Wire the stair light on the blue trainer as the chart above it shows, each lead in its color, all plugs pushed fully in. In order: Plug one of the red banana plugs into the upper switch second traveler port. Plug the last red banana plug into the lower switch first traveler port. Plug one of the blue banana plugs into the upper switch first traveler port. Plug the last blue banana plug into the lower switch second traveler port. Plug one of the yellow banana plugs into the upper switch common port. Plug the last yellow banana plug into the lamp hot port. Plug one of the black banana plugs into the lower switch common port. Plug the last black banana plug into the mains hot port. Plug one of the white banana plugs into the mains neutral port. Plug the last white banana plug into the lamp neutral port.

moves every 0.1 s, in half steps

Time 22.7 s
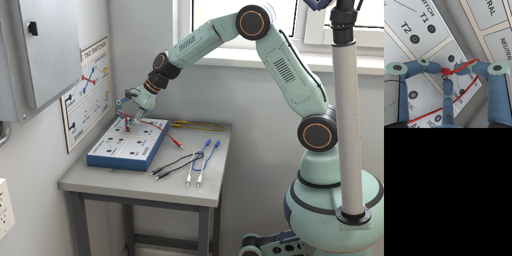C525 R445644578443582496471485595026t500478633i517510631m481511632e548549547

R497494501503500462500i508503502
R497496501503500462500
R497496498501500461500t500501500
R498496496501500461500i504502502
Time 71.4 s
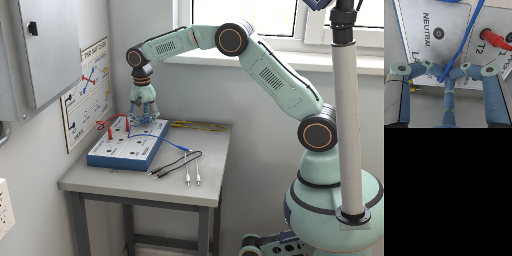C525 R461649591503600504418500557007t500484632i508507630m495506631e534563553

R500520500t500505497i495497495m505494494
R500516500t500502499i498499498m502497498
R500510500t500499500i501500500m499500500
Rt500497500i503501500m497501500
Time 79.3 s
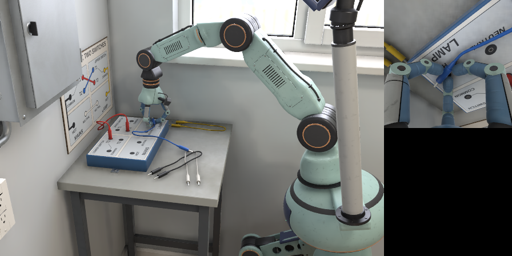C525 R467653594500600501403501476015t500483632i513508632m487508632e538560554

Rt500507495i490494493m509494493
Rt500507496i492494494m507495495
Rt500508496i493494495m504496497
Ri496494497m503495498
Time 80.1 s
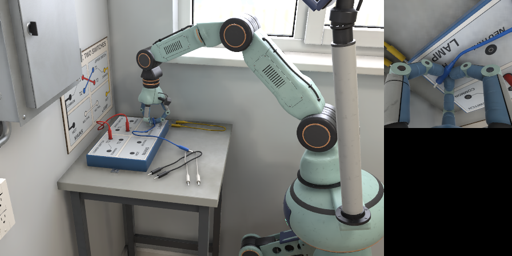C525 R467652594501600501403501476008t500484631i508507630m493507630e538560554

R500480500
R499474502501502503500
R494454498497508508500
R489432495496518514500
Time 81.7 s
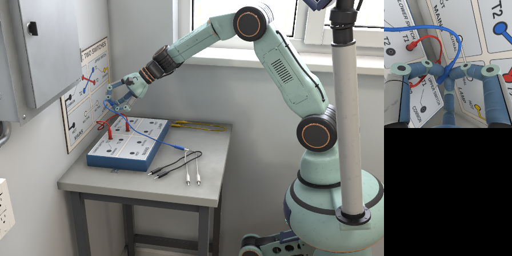C525 R432630577421559480454466582008t500484631i508507630m493507630e547551550

R474538486470518521500
R480542490476512516500
R487540494485508509500
R492538497
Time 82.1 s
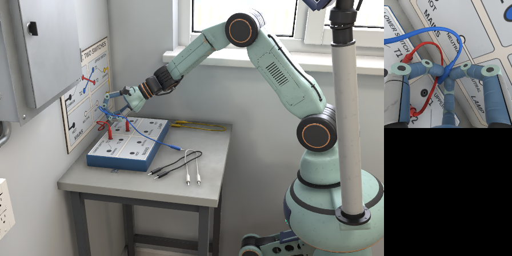C525 R428637576415548479464475590008t500484631i508507630m493507630e542556553

R497528498499500502500
R498518499t500509496i493493495m506494495
R500510500
hold
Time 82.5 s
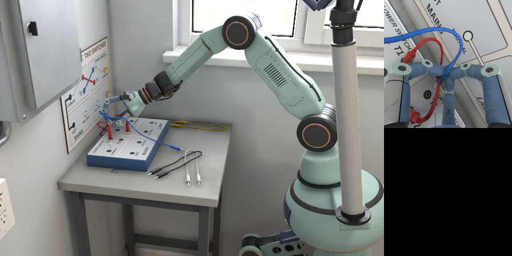C525 R427641575414547479464475590008t500484632i507507630m493507630e540558554

hold
Rt500510495i493493494m507493494
R502500501
R511504502
R518508505
R516510505
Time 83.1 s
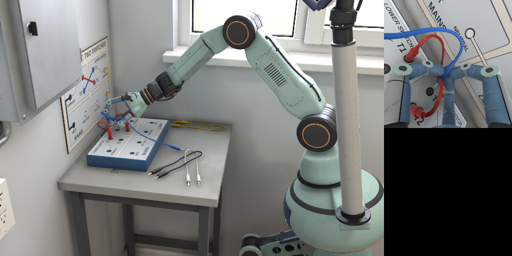C525 R430642576414547479464475590008t500485632i507508631m493507631e541558554

R508510503
R503512499
R503512499
R503510499
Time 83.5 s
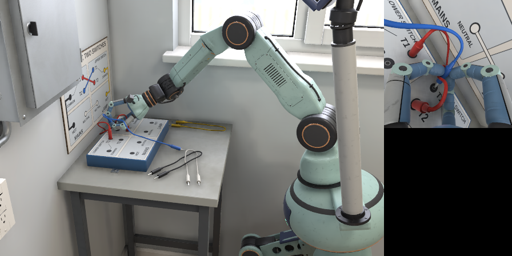C525 R431644576414547479464475590008t500485632i507508631m493507631e540558554

R502508501498502499500
R504504505497504493500
R506500509494506487500
R511500512492508483500
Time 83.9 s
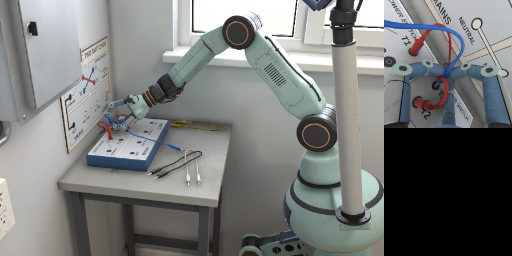C525 R431645577416551480466479592007t500485632i507508630m493507631e540558554

R515500514491510480500
R515502514491510480500t500510494i493492494m507492493
R513502513491508480500
R508506510493508481500
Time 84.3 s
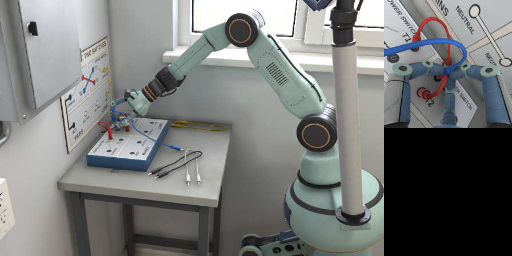C525 R434645579423561482470490595007t500485633i507507630m494508631e542556554

R503510507495508482500
R502512504495506485500
R501512503496504491500
hold
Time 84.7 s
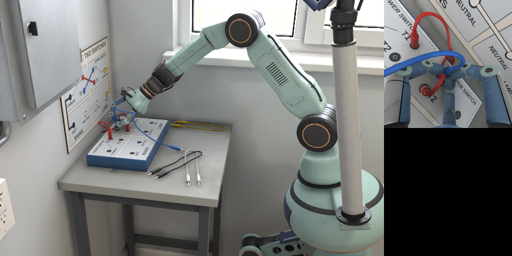C525 R435646580428568482474497596007t500484633i507507630m495507631e542556553

R499506502499502497500
hold
hold
R500502500m507493494
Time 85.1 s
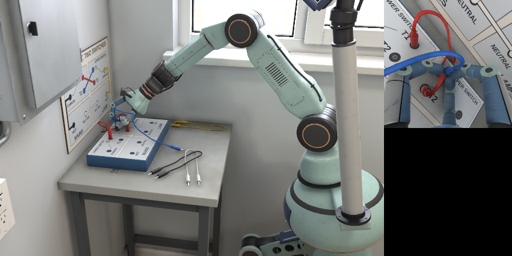C525 R435647580429568483475498597007t500484633i507507630m495507631e542556553

R500500500t500507495i497495496m502495496
R500498500501498498500t500500498i505500500m494500500
R500496500503498495500t500495499i511503502m488504501
R499488497505500484500t500494500i512504503m487504502
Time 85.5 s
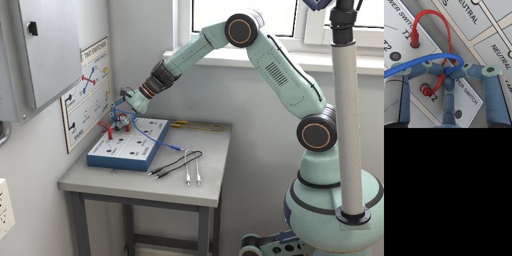C525 R435647580430570483474497596012t500483632i510508630m490508631e542556553

R499482497505500473500t500494501i512503503m490503502
R500486500507500467500t500496500i505502501m496501501
R499492502508500465500t500498500i501500500
R497494501508500465500
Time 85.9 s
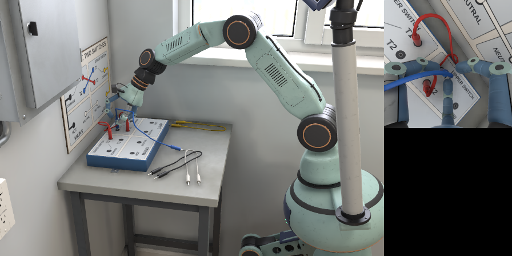C525 R436644580448585487473499596029t500477633i520511633m481511632e540558552

R498496499509500463500
R499496497509500463500t500501499
R499496497509500463500t500502499
R498496499509498463500
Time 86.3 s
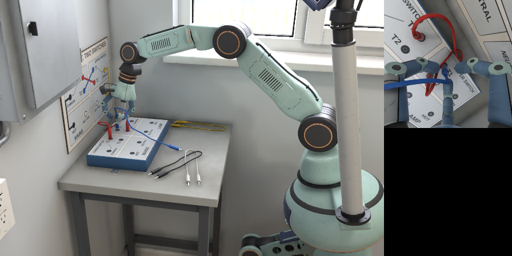C525 R436643580474596493473499596028t500477632i519510633m482511632e531566552

R498498499508498465500t500502500
R501500498507500478500
hold
hold
